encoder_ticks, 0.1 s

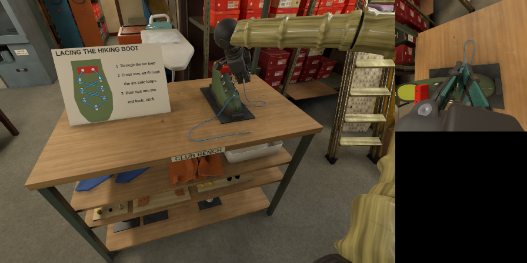R joints 137 54 48 104 -100 -94 162, 754 -476 153, 22 -54 -81, -79 39 -47, 5. Torso joints 411. Camera 130 -31 470, 72 -28 -63, -36 -93 0
3607,2663,2598,3237,914,975,3888,5,411

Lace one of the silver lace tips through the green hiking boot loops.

3598,2649,2599,3230,919,984,3896,0,411
